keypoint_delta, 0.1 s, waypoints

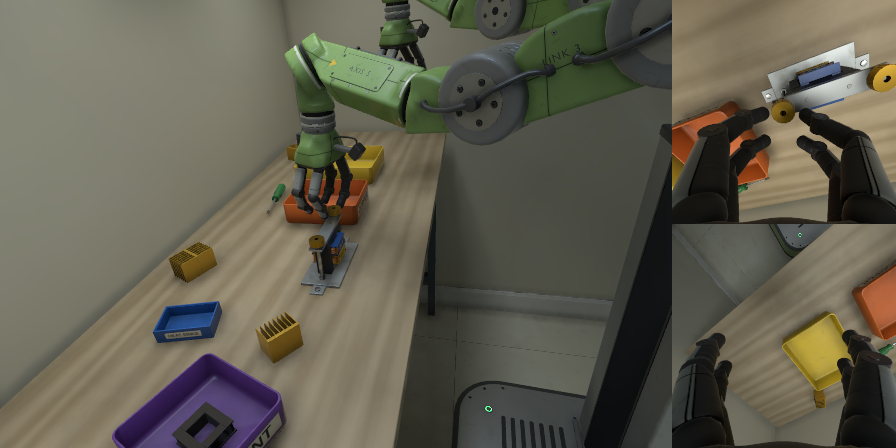R 139 206 1061, 0 100 0, -78 0 -63, 126, tips 18 -74 147, 18 74 147, -18 74 147, -18 -74 147. L -59 339 691, -6 100 5, -60 0 -80, 32, tips 18 24 147, 18 -24 146, -18 -23 147, -18 24 146. Base. Camera 435, -5 49 87, 99 11 0

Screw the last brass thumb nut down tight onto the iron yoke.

R500500500m500500500 L499500491544501471449501497t500500500i500500500m500500500r500500500 B500500500
